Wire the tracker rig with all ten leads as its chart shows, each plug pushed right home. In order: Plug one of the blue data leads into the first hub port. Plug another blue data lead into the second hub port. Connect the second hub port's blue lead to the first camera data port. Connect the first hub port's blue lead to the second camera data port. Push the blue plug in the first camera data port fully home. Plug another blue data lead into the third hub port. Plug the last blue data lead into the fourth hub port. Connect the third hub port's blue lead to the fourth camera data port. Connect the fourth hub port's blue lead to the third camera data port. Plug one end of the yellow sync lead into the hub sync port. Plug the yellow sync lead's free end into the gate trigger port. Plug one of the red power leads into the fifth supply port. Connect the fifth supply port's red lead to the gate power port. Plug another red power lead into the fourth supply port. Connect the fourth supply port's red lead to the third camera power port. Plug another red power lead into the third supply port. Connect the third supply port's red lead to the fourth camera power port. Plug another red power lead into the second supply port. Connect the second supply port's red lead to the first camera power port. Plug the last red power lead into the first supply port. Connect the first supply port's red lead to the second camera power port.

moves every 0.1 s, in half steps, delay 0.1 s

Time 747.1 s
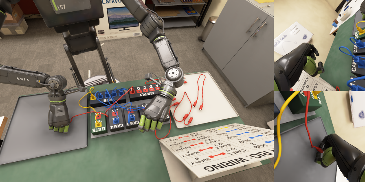C555 R419652302463591480545499411008t518529606i518561608m507544574r490540566l478539559e351585337 L514616288487584447560549563013t517473607i517433608m506457575r490460566l479461560e521578400

Ri501495500
Ri501495500
hold
Ri500495500
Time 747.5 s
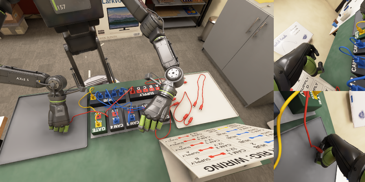C555 R419652302463591480545499411007t517529606i519558608m507544574r490540566l478539559e351585337 L514616288487584447560549563013t517473607i517433608m506457575r490460566l479461560e521578400

Rt500503499i500498499
Rt501506498i501496498m500500497r500501498l500500498
Rt501509497i501493496r500500497l501500497
R497502507i501493497m500500497
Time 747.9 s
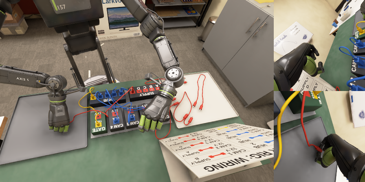C555 R419652302463591480545499411002t518533605i519557607m507544572r490540564l479539557e351585337 L514616288487584447560549563013t517473607i517433608m506457575r490460566l479461560e521578400

R497498507m500500497r500500497l501501498
R499488506i501493497m500500497r500500497l501501498e501490494
R498478504i501492497m500500497l500500498
R500472500t500502499i501494498m500500497r500500497l500500498
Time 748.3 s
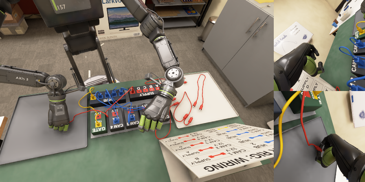C555 R418650303463591481546500411001t518534606i519557607m507544568r490540561l479540555e351583337 L514616288487584447560549563013t517473607i517433608m506457575r490460566l479461560e521578400

R500474500t500501500i501496499m500500497l500500498
R499480503i501496498m500500497r500501498l500501498
Rm500501498
Rt500501498r499502499
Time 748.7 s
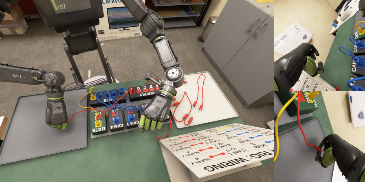C555 R418647303463591481546500411002t518533607i519557608m507544565r490541558l479541552e350582336 L514616288487584447560549563013t517473607i517433608m506457575r490460566l479461560e521578400

hold
hold
hold
hold
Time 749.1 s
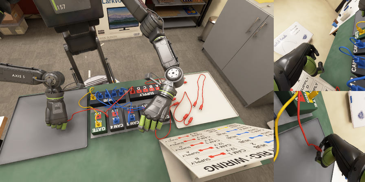C555 R418647303463591481545500411002t518533606i519557608m507545564r490542558l479541552e350582336 L514616288487584447560549563013t517473607i517433608m506457575r490460566l479461560e521578400

hold
R503498489500494500500
R504498476502488496500
R503498470505478492500
R502496473504470491500
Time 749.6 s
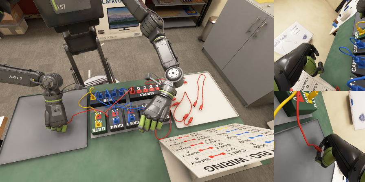C555 R419647298467592479554501416003t518533606i519557608m507545564r490542558l479541552e348580336 L514616288487584447560549563013t517473607i517433608m506457575r490460566l479461560e521578400

R499496484504468491500t499502499m500500501
R497496495506466491500i501494497m499500500
R496498505506464491500t500504499m500500499r500501499
R495498508506464494500t500504498i501493496l500501499e470474505
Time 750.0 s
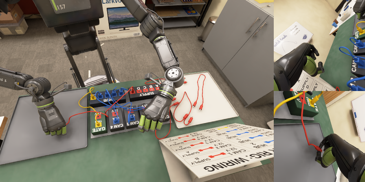C555 R419647296478595476574500432002t518533606i519556608m506545564r490542558l479541552e340576337 L514616288487584447560549563013t517473607i517433608m506457575r490460566l479461560e521578400

R495498508504464495500t500505497r500501498e477472500
R496496505506464494500t500504497m500500499
R497498507507464496500t500503498i501494497
R497496507507464496500t500504498i501493496
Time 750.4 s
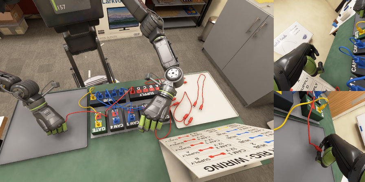C555 R419647297487596475589500455002t518534606i519556608m507545563r490543556l478542551e335570338 L514616288487584447560549563013t517473607i517433608m506457575r490460566l479461560e521578400

R497498511507464496500t500503499
R496498512508464497500t500502499i501494497
R495498515508466497500t500501499i501495498m500500501
R495498515506468499500i501495497r500500501
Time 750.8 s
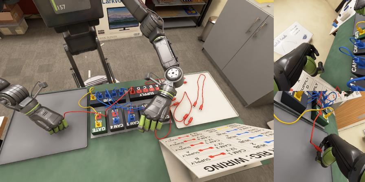C555 R418647299496598479598500481002t518534606i518557608m507545563r490543556l478542551e334563336 L514616288487584447560549563013t517473607i517433608m506457575r490460566l479461560e521578400

R497506511504476500500i501495497
R500512507502484499500t499501499m500500501l501499501
R500518507502492499500e512498493
R500516507502496499500
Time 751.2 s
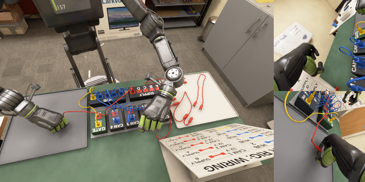C555 R418650300499598480600500493002t518533606i518557608m506545564r490543557l478541552e335561335 L514616288487584447560549563013t517473607i517433608m506457575r490460566l479461560e521578400

R500512504
R500510504
hold
hold
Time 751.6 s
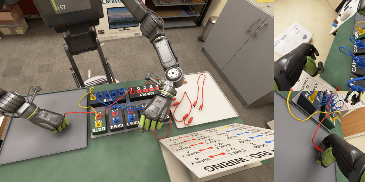C555 R418653301499598481600499494002t518533606i519557608m506545564r490543557l479541552e337562334 L514616288487584447560549563013t517473607i517433608m506457575r490460566l479461560e521578400

hold
hold
Ri501496498m500500501r500500501
Rt500501500i500499500m500500501r500499500
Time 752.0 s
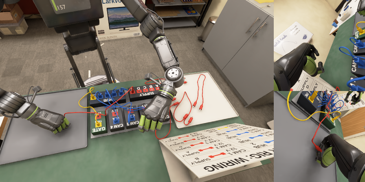C555 R418653301499598481600500494002t518533606i519557608m506545564r490543557l479541552e337562334 L514616288487584447560549563013t517473607i517433608m506457575r490460566l479461560e521578400

Rt500499500i500501500m500500499r500500499
Rt500496500i500503500m500500499r500500499
Rt499494500i499505500
Rt499489501i499512499m500499505r500498503l500499503
